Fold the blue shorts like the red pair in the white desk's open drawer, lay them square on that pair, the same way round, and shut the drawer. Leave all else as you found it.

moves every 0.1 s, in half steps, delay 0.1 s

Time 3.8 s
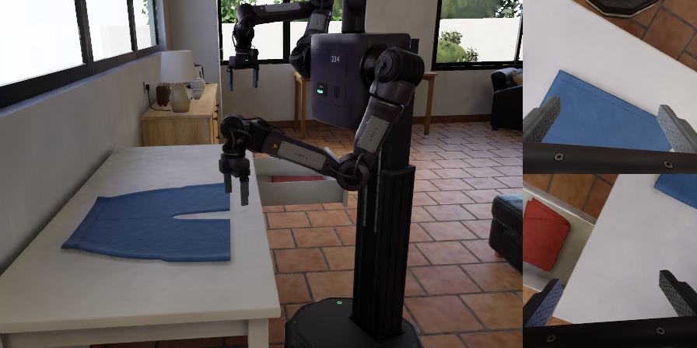C518 R478566719495600507419500441110e556490713 L476627568500600500544500410110e560604555

B500500475
B500500458
B500500445
B500500437
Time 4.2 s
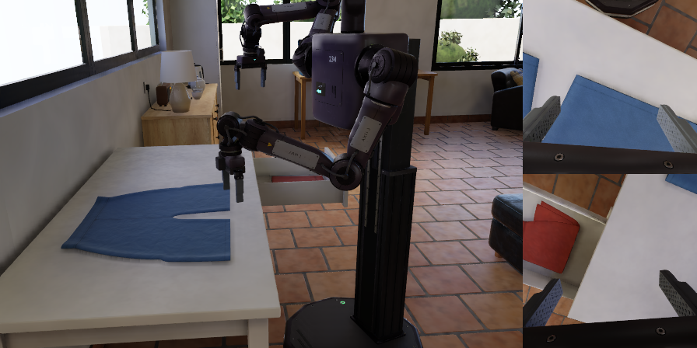C518 R491566730496600508413500451110e568490714 L472627580500600500534500406110e554604558

B500500434
B500500434
B500500439
B500500448
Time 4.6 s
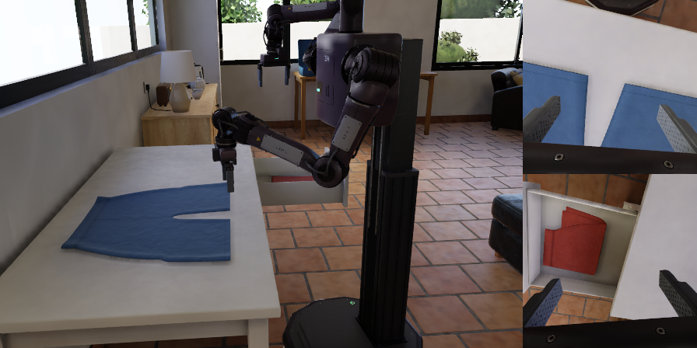C518 R516566745497600508405500469110e589490714 L468627602501600500515500401110e543604564

B500500462
B500500478
hold
hold
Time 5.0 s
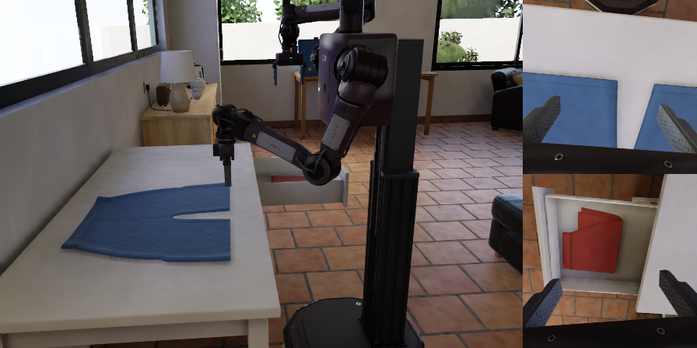C518 R527566749498600508403500476110e597490713 L467627611500600500507500400110e540604566

hold
hold
hold
R509516494496500499500
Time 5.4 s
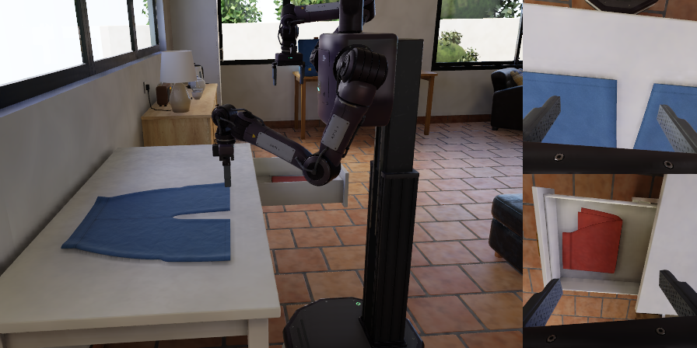C518 R526566749498600509403500476110e596490713 L467627610501600500507500400110e540604566

R514534488490500497500
R518544486487500498500
R519548484485500497500
R520552483484500495500
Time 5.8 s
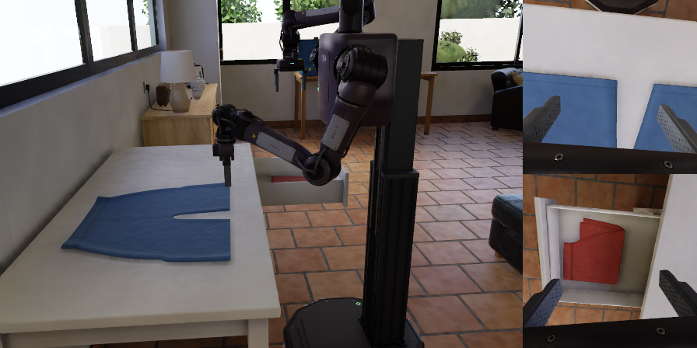C518 R530575746500600499403500476110e596493716 L467627610501600500507500400110e540604566

R522554484484502495500
R522552484485502497500
R520548483485500497500
R518544486487500498500
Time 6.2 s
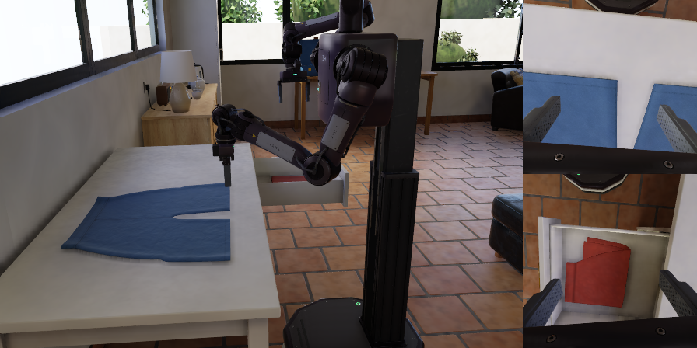C518 R534587743503599487403500477110e595496719 L467627610501600500507500400110e540604566

R515536489488500499500
R510520493494500498500
R506506495498500499500
hold
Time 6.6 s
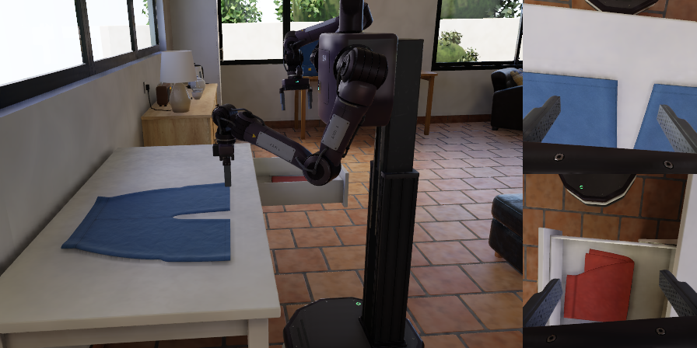C518 R536592742504598481403500477110e595498721 L467627610501600500507500400110e540604566

hold
R499500494500492503500
R497502490500482503500
R497504488500478503500
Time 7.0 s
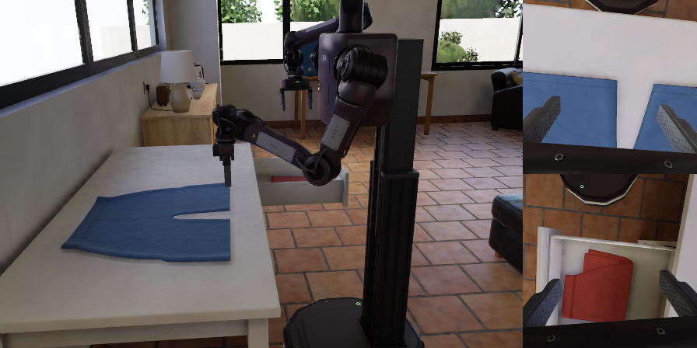C518 R535593741504598482404499470110e594498721 L467627610501600500507500400110e540604566

R495504486500476503500
R497504488499474504500
R497504488499474504500
R495504486500474503500
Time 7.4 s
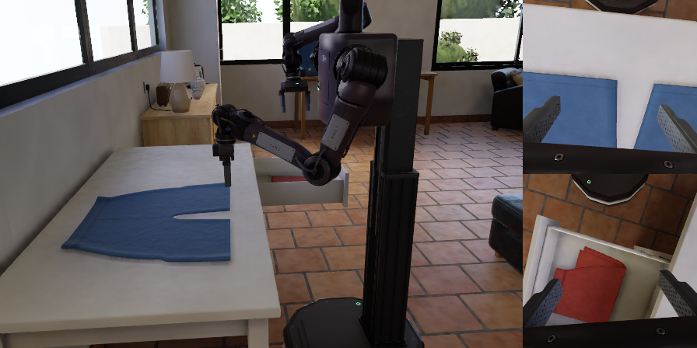C518 R534594738505598482412496453110e593497721 L467627610501600500507500400110e540604566

R495504486500474503500
R495504486501472506500
R495506484501470506500
R495506484499470504500
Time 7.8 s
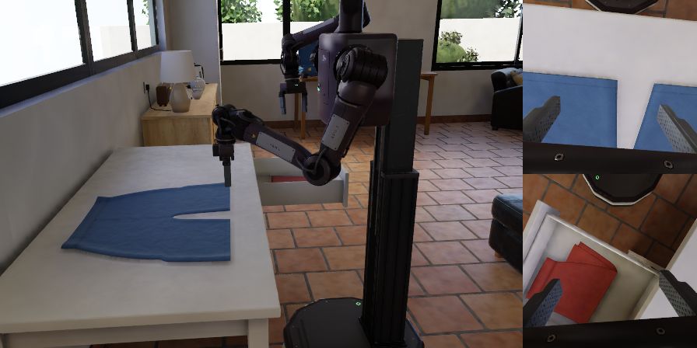C518 R532596736506599484424494435110e592497722 L467627610501600500507500400110e540604566

R495506484499468504500
R493506485501468506500
R493506485501468506500
R495506484499468504500
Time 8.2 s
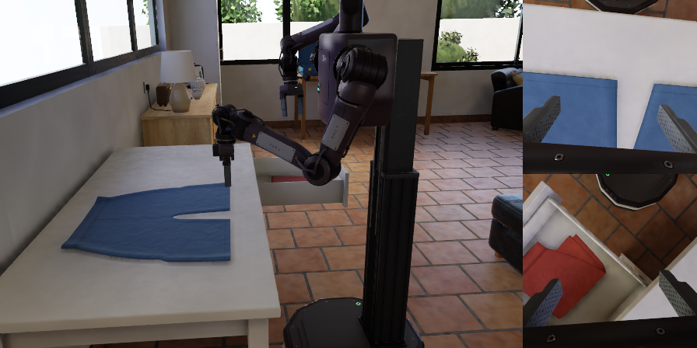C518 R530597732506599486445491417110e591496722 L467627610501600500507500400110e540604566

R496506482499466504500
R493506482501466506500
R493506482501466506500
R493506482501466506500
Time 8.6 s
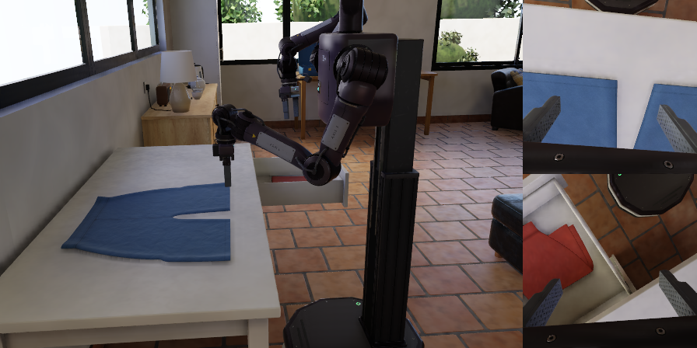C518 R528599729506599487469490405110e590496723 L467627610501600500507500400110e540604566

R493508482501466506500
R493508482499464504500
R493506482499464504500
R493506482501466506500
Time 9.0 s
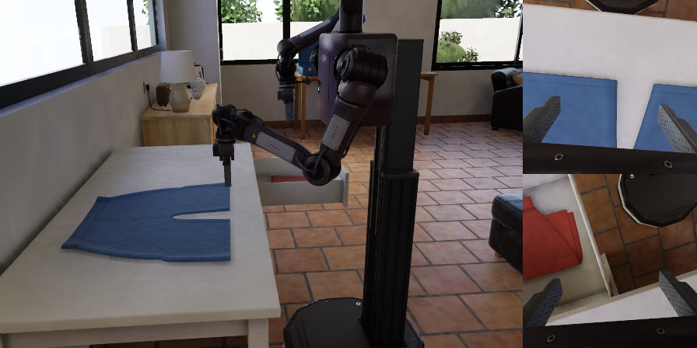C518 R526601726506599488493489401110e588496724 L467627610501600500507500400110e540604566

R493508482500466507500
R493506482500464507500
R493506482499464504500
R492506484501464506500
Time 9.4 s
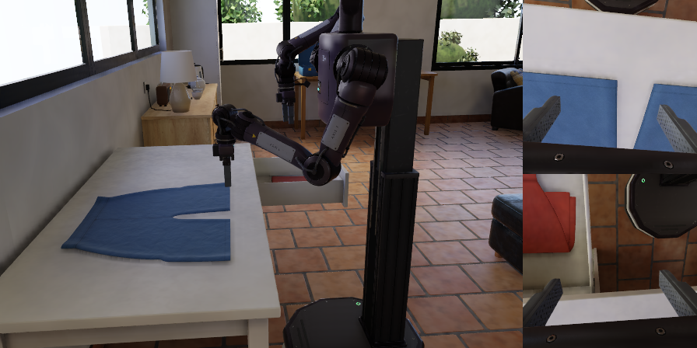C518 R524603722505599490520489403110e586496725 L467627610500600500507500400110e540604566

R492508484501466506500
R494508481499466504500
R494506481499466504500
R492506484501466506500
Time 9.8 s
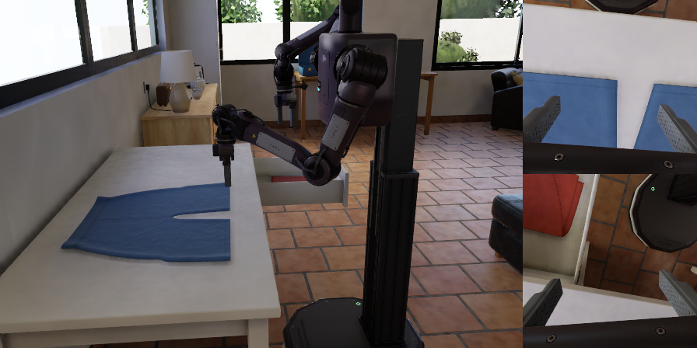C518 R522605719504599491545490411110e584496726 L467627610501600500507500400110e540604566

R492506484501466506500
R495506484501466506500
R495506484499468504500
R495506484499468504500
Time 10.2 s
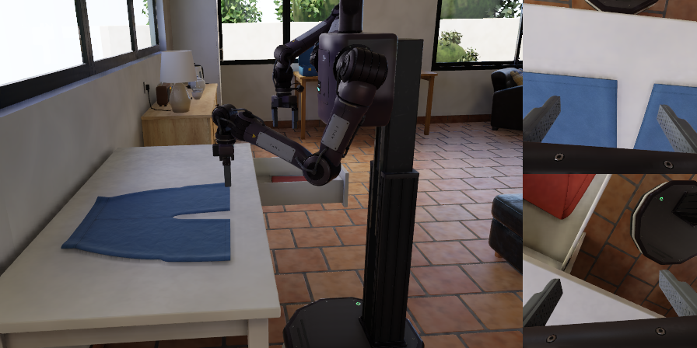C518 R520607716502600491567492426110e582497727 L467627610500600500507500400110e540604566

R492506484501470506500
R493506485501470506500
R495506484499470504500
R495504484499472504500
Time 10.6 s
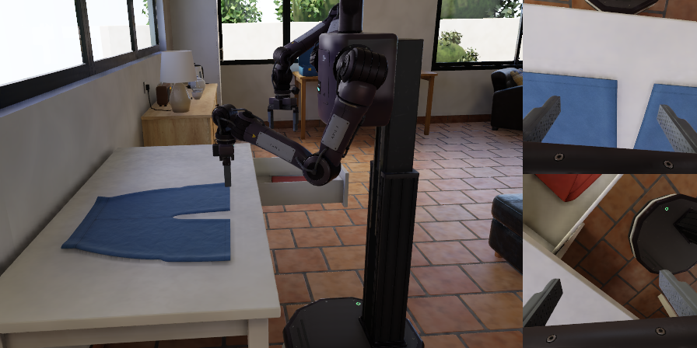C518 R519608713501600492583495444110e580497728 L467627610501600500507500400110e540604566

R495504486501472506500
R495504486501472506500
R495504486500474503500
R495504486500476503500
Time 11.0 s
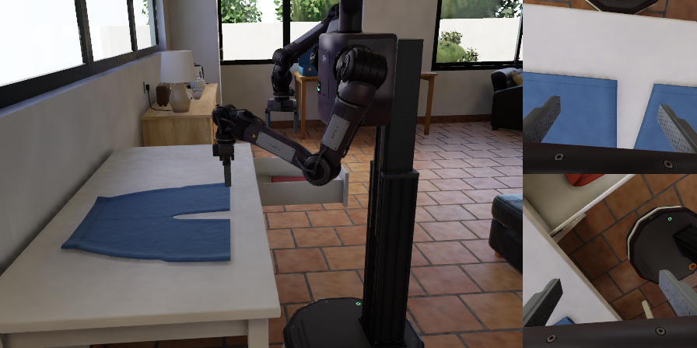C518 R517609710499600492593498462110e578498729 L467627610500600500507500400110e540604566

R497504488499478504500
R497504488499478504500
R498504489500480503500
R499502492502488501500
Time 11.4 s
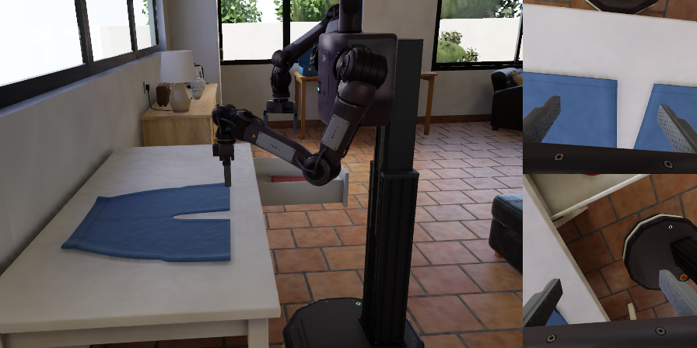C518 R516611708498600491598500478110e576499730 L467627610500600500507500400110e540604566

hold
hold
hold
L485490484499500504500
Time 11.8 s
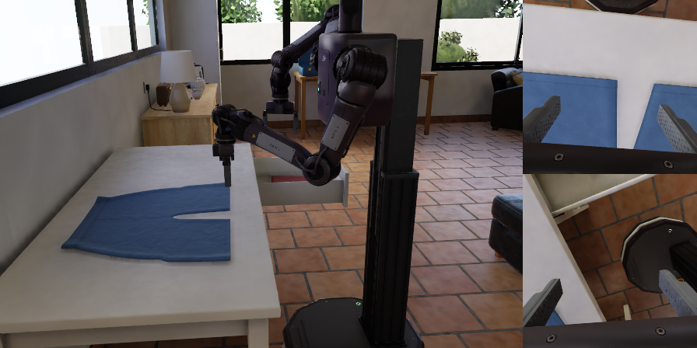C518 R515611707498600492598500480110e576499731 L467627610501600500507500400110e540604566

L468482469500500510500
L458476459501500513500e488496499
L453476456499500512500e488494503
L452474454499500514500e481492499
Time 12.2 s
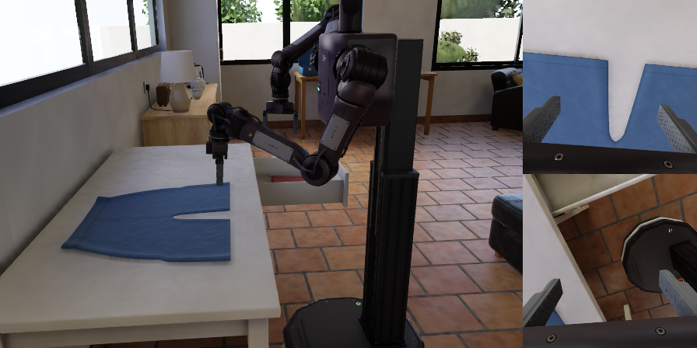C518 R515611707498600492598500480110e576499731 L458623603493600500507500400110e538603565

L448472452498500516500e480492493
Re503508502 L445470450498500516500e476492492
L443470449498502516500e474490491
L443470449498502516500e473490485
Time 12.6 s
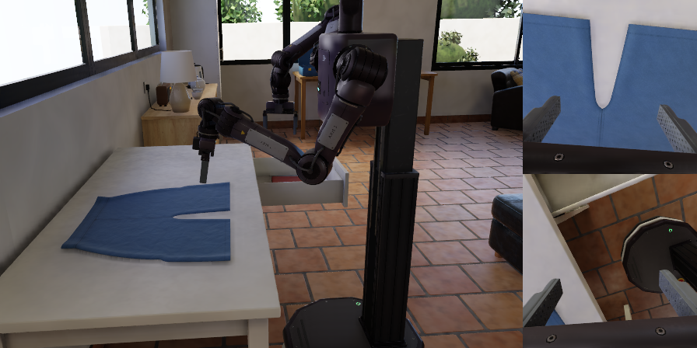C518 R515611707498600492598500480110e576500731 L446617592481598499506500400110e533601564

L448470449499500514500
L450470453499500514500
L453472456499500514500
L458476459499500514500
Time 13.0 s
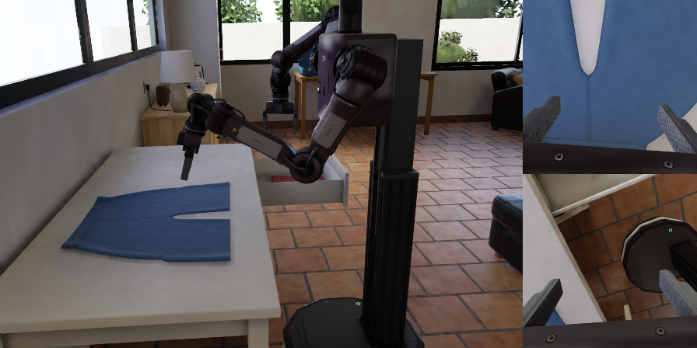C518 R515611707498600492598500480110e576500731 L434611582471596498506500400110e528599560

L463480466499500512500
L480488480
L496494492500500503500
hold
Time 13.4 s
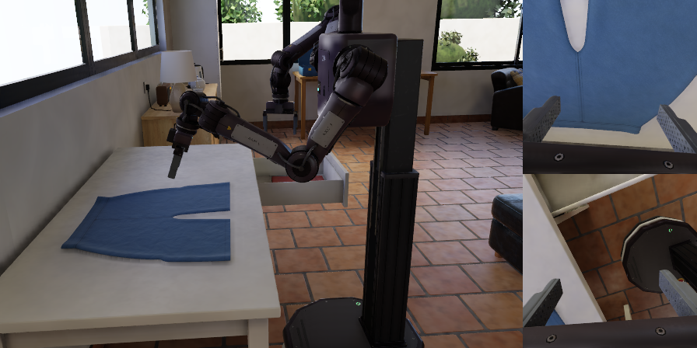C518 R515611707498600492598500480110e576500731 L429608577466594498506500400110e526598559

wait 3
L502498497
hold
hold
L504498498
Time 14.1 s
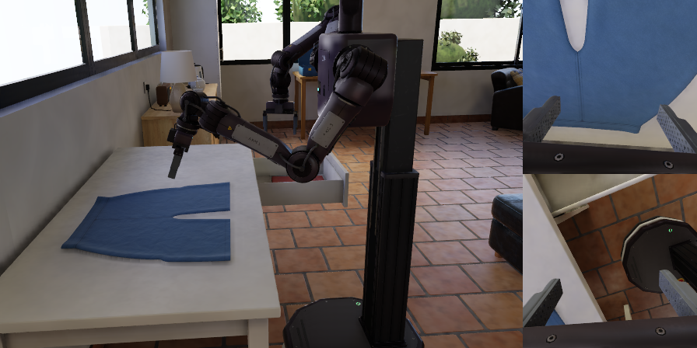C518 R515611707498600492598500480110e576500731 L429608577466594498506500400110e526598559

hold
hold
B502500499
B509500495
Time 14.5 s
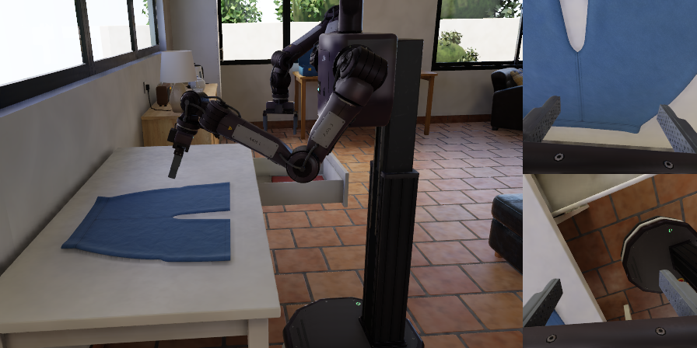C518 R515611707498600492598500480110e576500731 L429608577466594498506500400110e526598559

B519501490
B529501485
B538501481
B544501478
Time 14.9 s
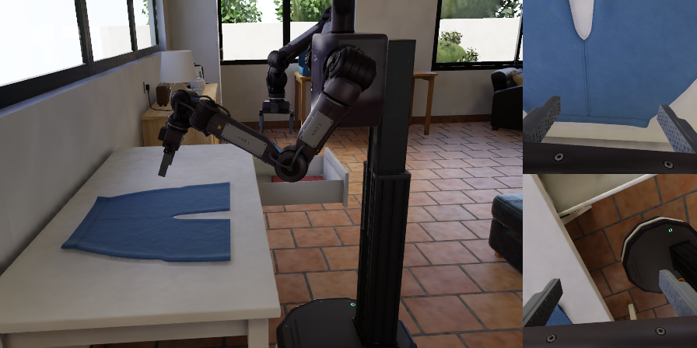C518 R508611709498600492597500475110e569500730 L417608582465594499502500400110e512598560

B548501475
B550501474
B551501473
L504498498 B549501474
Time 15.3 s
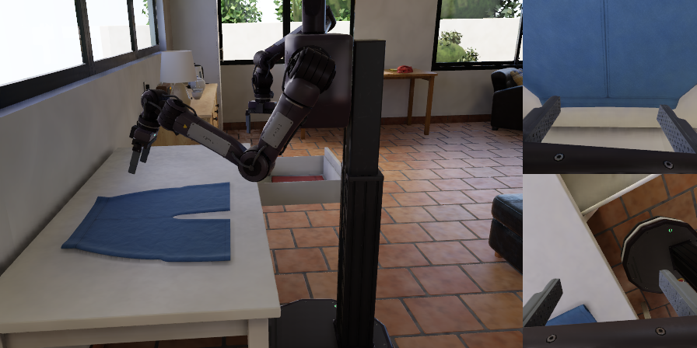C518 R492611713497600492594500467110e557500728 L390608595466594502493500400110e486598564

B545501477
B539501480
B532500484
B523500488
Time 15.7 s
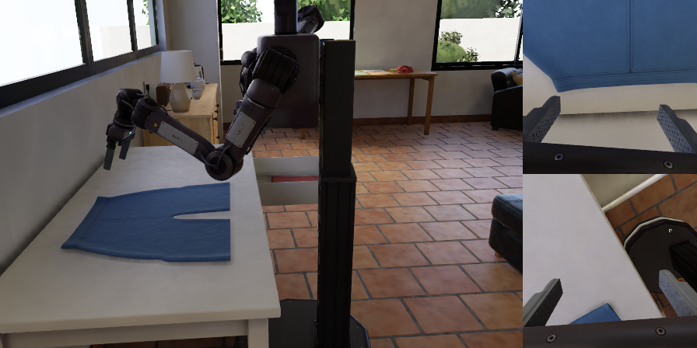C518 R482611716497600492593500462110e547499728 L374608604466594504488500401110e466598568

B513500493
hold
hold
hold
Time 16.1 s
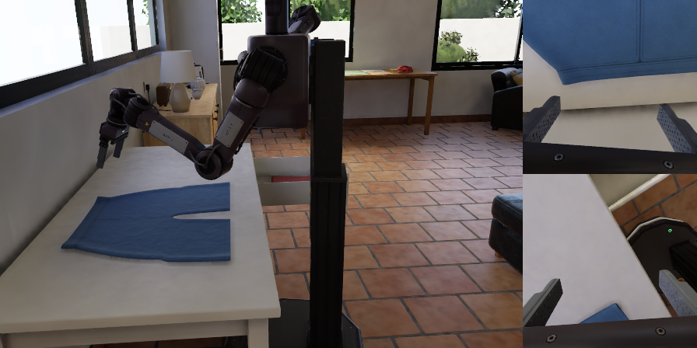C518 R481611717497600492592500461110e546499728 L371608606466594505486500401110e462598569

hold
hold
hold
hold
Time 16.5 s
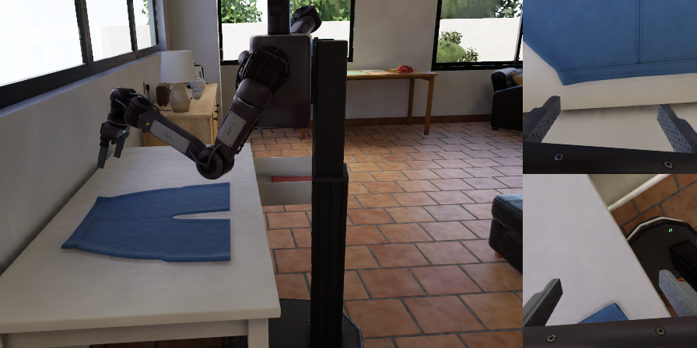C518 R481611717497600492592500461110e545500728 L371608606466594504486500401110e462598569

hold
hold
hold
R499502492500492500500 L499504502
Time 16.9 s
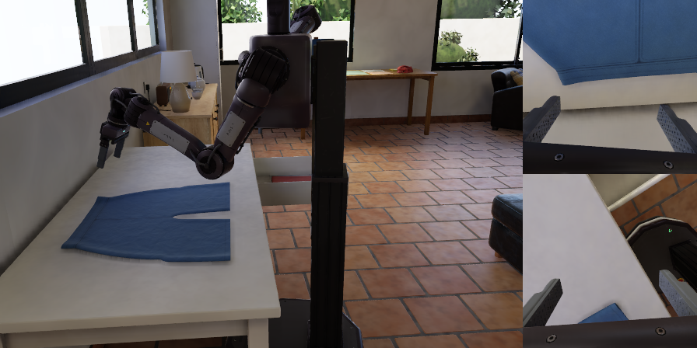C518 R481611717497600492592500461110e545499728 L371608606466594505486500401110e462598569

R493508485500484500496 L495508506500498500496
R493510482502480501500 L494510508
R493508482502480501493 L494512508500498500493
R494508481502478501500 L496510509
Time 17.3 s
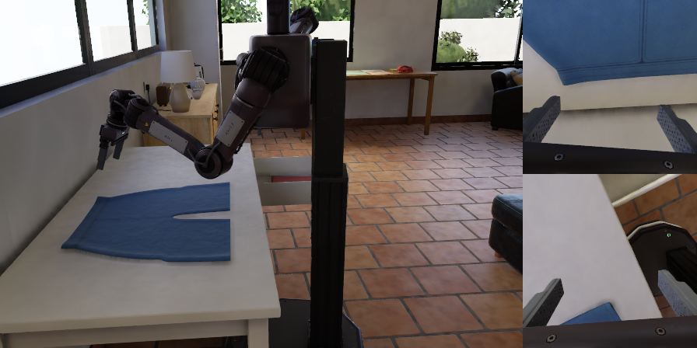C518 R479613714497600492597501474103e542502731 L370610608466594504488500401110e461597569

R494510478502476501497 L496510509502498501490
R492512477502476501500 L495512511502496501500
R491512478502476501497 L495514511500496500497
R491512478502474501500 L493514512
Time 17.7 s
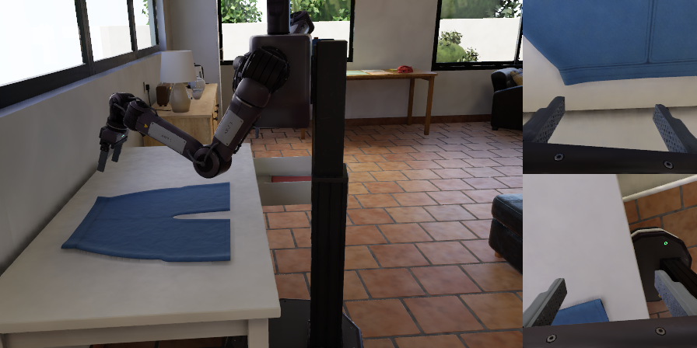C518 R477616710498600493600501492097e538505735 L368613611466594503490500401097e460597569

R492512477502474501497 L492512511500498500497
R491512476500474500500 L493514512
R491512476502472501497 L493514512502498501497
R491514476502470501500 L493514512502498501500
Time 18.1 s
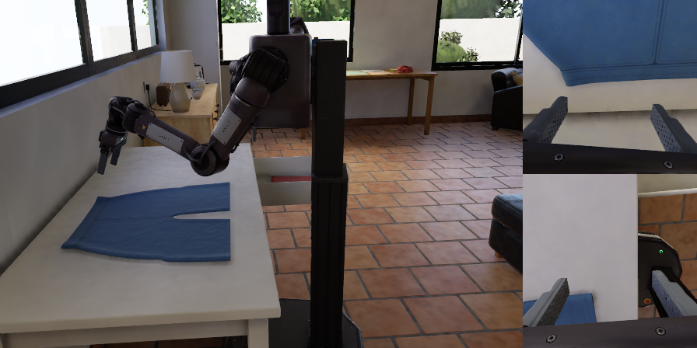C518 R475619705499600493599502513091e532511738 L366617614466594503491500400091e458596569

R492514474502470501497 L493514512500496500497
R489514475502472501500 L492514514
R489514475502472501496 L491516513500498500496
R489514475502470501500 L493516512502498501500
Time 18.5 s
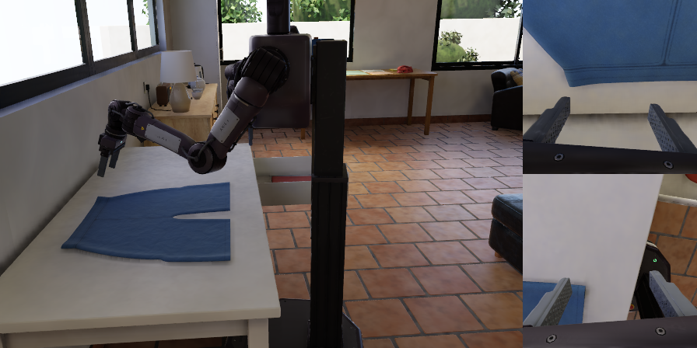C518 R472623699500600494593502537084e526520742 L364621618466594502494500400084e456594570

R489514475502470501497 L493514512502496501497
R489514475502470501500 L492516514
R490514473502470501496 L492516514500498500496
R490514473502468501500 L492516514500498500500
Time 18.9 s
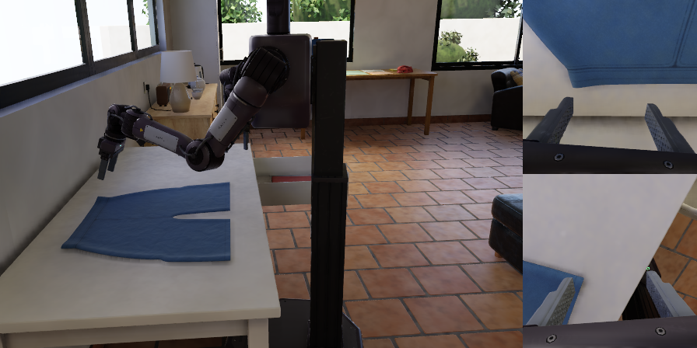C518 R469626695500600495583503555077e521531744 L362624621466594501496500400077e455593571

R489514475502468501497 L491514513500496500497
R489514475502470501500 L491516513
R489514475502470501497 L492514514502498501497
R489514475502470501500 L495516514502496501500
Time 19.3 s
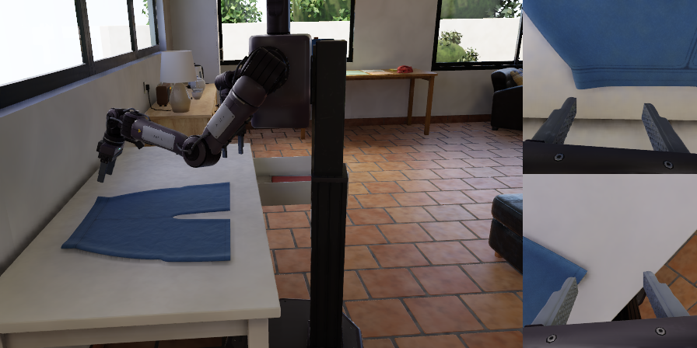C518 R466629689501600496568503574071e514543744 L359628625466594501498500400071e452590573

R489514475502470501496 L493514512500496500496
R491514476502470501500e465536490 L491514513500498500500
R491514476502470501497e463526490 L492514514500498500497
R489514475502472501500e462522492 L493516512
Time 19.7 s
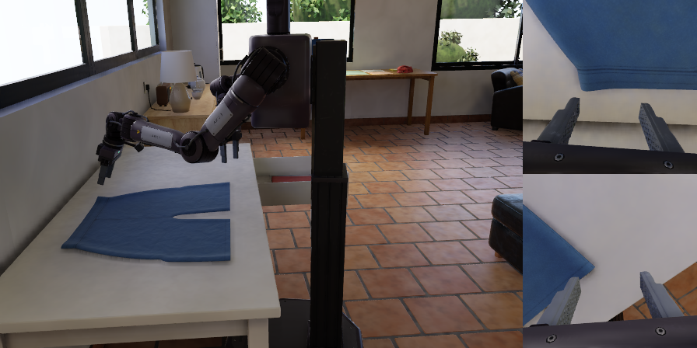C518 R463633684501600497547502588064e508551742 L357632629466594500501500400064e450588576

R491514476502474501497e463518490 L493514512502498501497
R491512476502474501500e464514491 L495514511502496501500
R492512477502472501500e465514490 L495512511
R491512478502474501500e468514489 L493512512500498500500
